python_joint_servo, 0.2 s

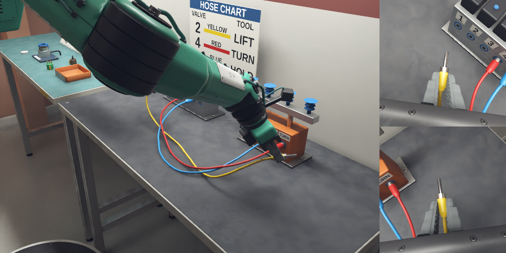R joints 19 71 -51 95 32 -46 -111, 544 -568 106, 48 -24 -84, -44 -90 0, 13. L joints 66 9 -109 90 -142 87 128, 544 9 98, 43 29 -85, 54 -84 0, 13. Torso joints 880. Base. Camera -83 -1027 581, 54 70 -47, 79 -61 0
right.servo_j([0.337, 1.237, -0.881, 1.664, 0.566, -0.801, -1.936])
right.gripper.move(0.013)
left.servo_j([1.148, 0.155, -1.907, 1.563, -2.471, 1.523, 2.239])
left.gripper.move(0.013)
torso.move(0.880)
base.move(0.000, 0.000, 0.000)

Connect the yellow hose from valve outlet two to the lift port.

right.servo_j([0.359, 1.223, -0.911, 1.711, 0.572, -0.774, -2.046])
right.gripper.move(0.000)
left.servo_j([1.174, 0.188, -1.939, 1.603, -2.503, 1.448, 2.145])
left.gripper.move(0.000)
